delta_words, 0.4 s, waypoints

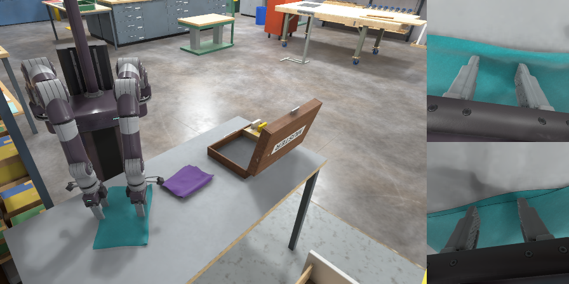R -437 867 760, 14 99 0, -6 1 100, 56. L -281 868 775, 0 100 0, 6 0 -100, 53. Base. Camera 893, 1 57 82, 100 -1 0

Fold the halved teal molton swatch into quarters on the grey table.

R down 11 L down 11 B500500500
